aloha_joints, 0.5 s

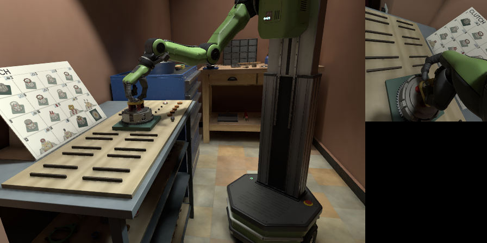R joints 45 4 58 -67 5, 718 -203 929, 0 0 -100, 99 -12 0, 0, tips 8 35 106, 27 55 108, 6 45 68, -10 42 61. Torso joints 761. Base. Camera 1144 553 1121, -62 -72 -31, -75 66 -5
[0.788, 0.071, 1.018, -1.167, 0.090, 0.00, 0.008, 0.035, 0.106, 0.027, 0.055, 0.108, 0.006, 0.045, 0.068, -0.010, 0.042, 0.061, 0.761, 0.000, 0.000, 0.000]

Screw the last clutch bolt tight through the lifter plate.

[0.788, 0.071, 1.019, -1.168, 0.090, 0.00, 0.016, 0.043, 0.104, 0.022, 0.045, 0.104, 0.006, 0.045, 0.069, -0.010, 0.042, 0.062, 0.761, 0.000, 0.000, -0.001]
